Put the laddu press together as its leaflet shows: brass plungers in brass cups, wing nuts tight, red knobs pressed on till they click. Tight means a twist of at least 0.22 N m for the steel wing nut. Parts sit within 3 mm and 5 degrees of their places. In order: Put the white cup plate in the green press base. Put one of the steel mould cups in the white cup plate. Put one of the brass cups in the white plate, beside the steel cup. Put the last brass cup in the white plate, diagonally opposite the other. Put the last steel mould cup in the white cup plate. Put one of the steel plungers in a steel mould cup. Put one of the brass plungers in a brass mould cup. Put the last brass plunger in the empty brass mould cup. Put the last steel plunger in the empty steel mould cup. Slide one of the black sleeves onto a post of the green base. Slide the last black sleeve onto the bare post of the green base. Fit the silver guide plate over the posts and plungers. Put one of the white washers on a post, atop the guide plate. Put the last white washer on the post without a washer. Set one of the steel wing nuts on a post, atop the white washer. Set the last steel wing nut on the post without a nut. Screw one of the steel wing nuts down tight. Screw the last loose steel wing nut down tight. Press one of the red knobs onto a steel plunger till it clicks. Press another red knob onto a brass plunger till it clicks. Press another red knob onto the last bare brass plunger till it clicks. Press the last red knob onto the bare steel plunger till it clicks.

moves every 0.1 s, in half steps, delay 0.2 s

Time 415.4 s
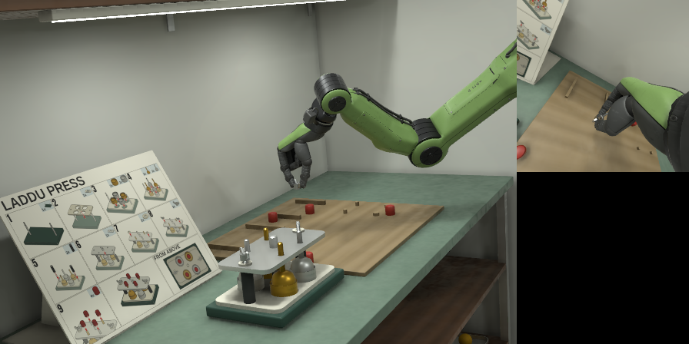C512 R510593641500600500423500564004t515532624i516558626m507545562r490543556e586581662

B500500554
B500500547
B500500538
R502500502 B500500529
B500500521
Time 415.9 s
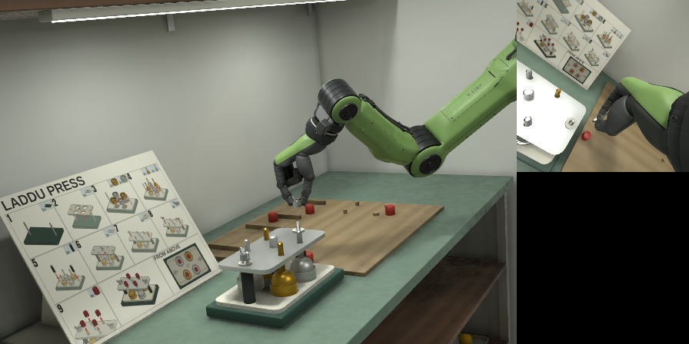C512 R508593605500600500412500547004t515532624i516558626m507545562r490543556e578581639

R500498502 B500500512
R500498502
hold
R500500500
hold
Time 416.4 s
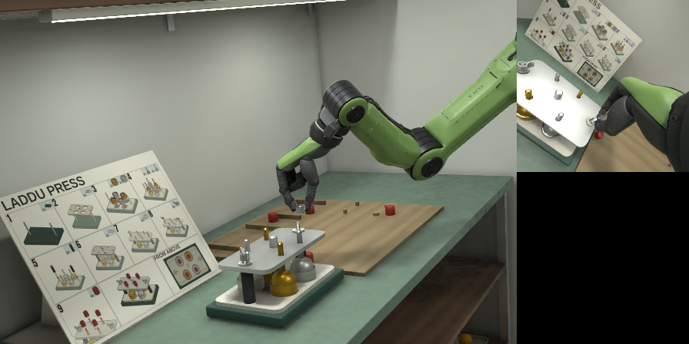C512 R509593596500600500410500543004t515532624i516558626m507545562r490543556e577581632

hold
R500492500500500500500
R502488502
R502494511500504500500
R501506514500508500500
R502514511500508500500
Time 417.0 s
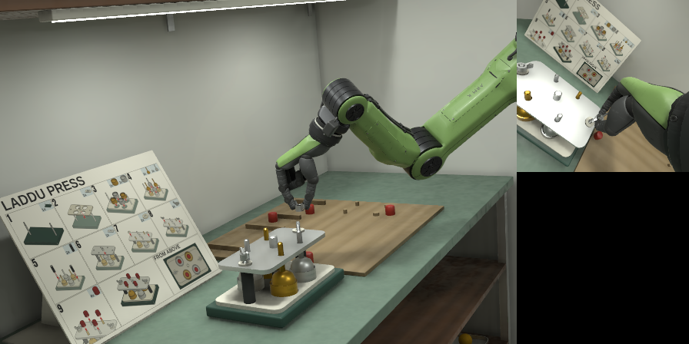C512 R509592596500600500410500543004t515532624i516558626m507545562r490543556e576581632

R501514504
R500510500
R500504500
hold
hold
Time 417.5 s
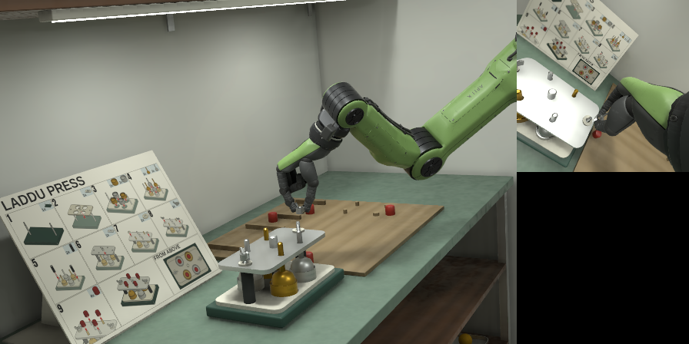C512 R509594598500600500412500547004t515532624i516558626m507545562r490543556e577582633

hold
R500500498500498500500
R499504496500496502500
R497508493499496504500
R495506493499496504500
R495506493499496504500
R495506493499496504500
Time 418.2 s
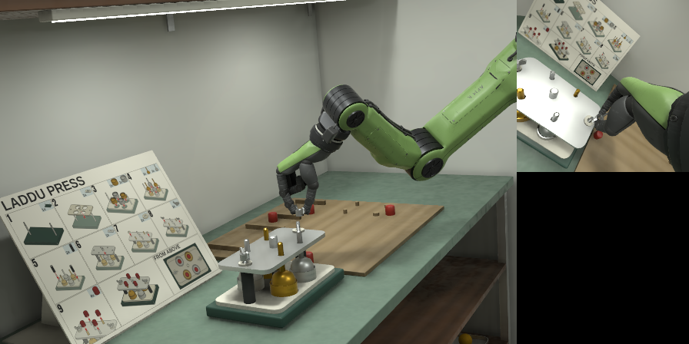C512 R508596598498600500411498545004t515532624i516558626m507545562r490543556e577582634

R497508493500496502500
R499510496
R500512498
R500510500
R500510500
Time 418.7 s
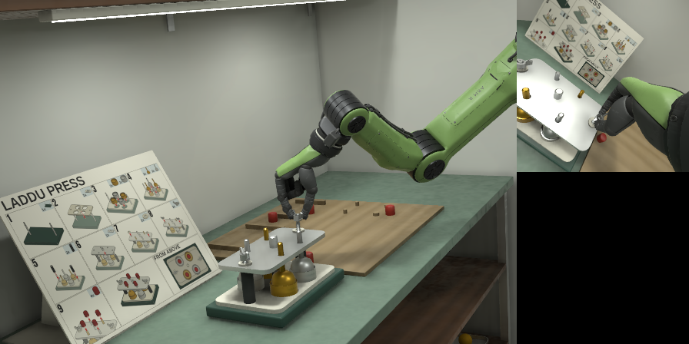C512 R507598596496600499409497542004t515532624i516558626m507545562r490543556e578583634

R500510500
R500510498500498502500
R500510498
R502508500
hold
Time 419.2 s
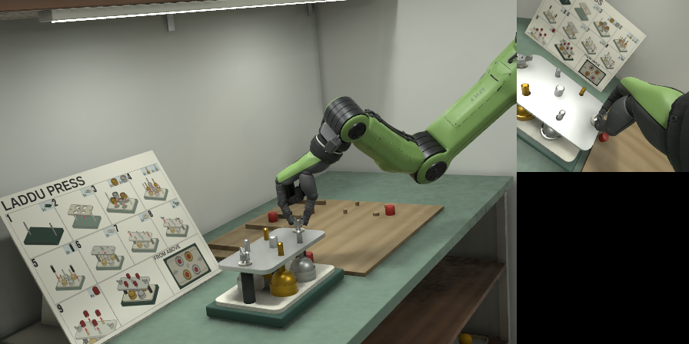C512 R507600596496600499409497542004t515532624i516558626m507545562r490543556e579584635

hold
R500502500t501508498i501490497
R500498500t500503499i500497499
R500496500t500499500i500501500
R500492500t500498500i500502500
R500484500t500497500i499503500
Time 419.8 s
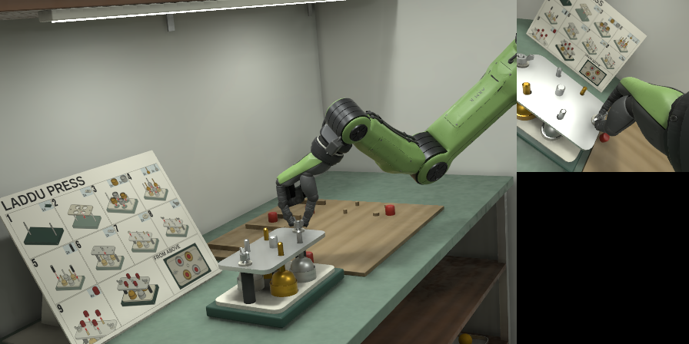C512 R507601596495600499409496541005t515532624i516559626m507545562r490543556e580585635

R500476500500502500500t500496500i499504500
R500462500500502498500t500495500i499508499m500499505r500498504
R500452500501502496500t500498500m500499504r500497506
R500462500501502494500i500504500m500499507r500498507
R500480500501502492500r500500505
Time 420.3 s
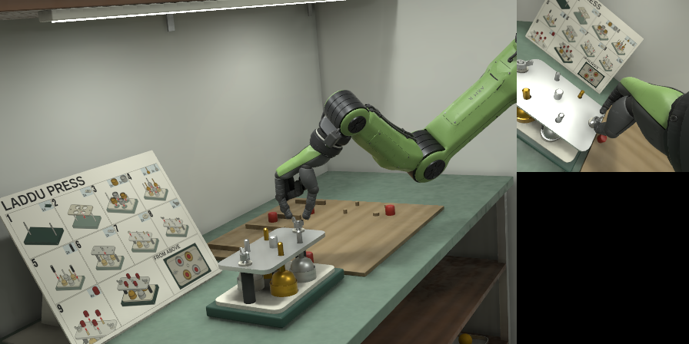C512 R507596596496600499409497542013t515526624i515565626m507545564r490542557e578583634

Rm499501504r500500504
R500498500t500499501m499501503
Rm500500502
Rm500500502
hold
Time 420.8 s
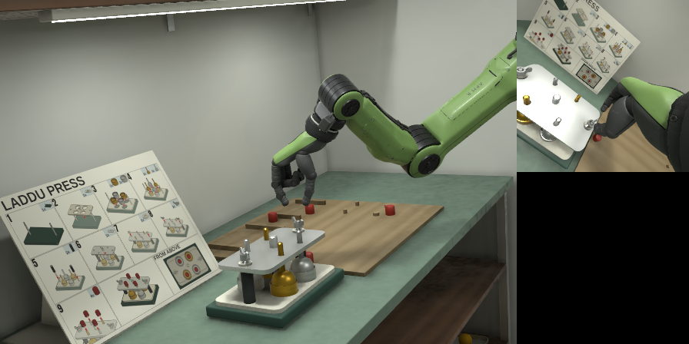C512 R507590596500600500410500543016t515526624i515569626m506544571r490540566e575579631

Rt515507500i500511500m500498506r500500501
Rt540525492i501533497m498511534r500499515
Rt549544476i505557484m497555551r497525547
Rt534556461i509555476m498599526r493576547
Rt501556456i509535479m500594491r493597516
Rt492534472i507516486r496576481
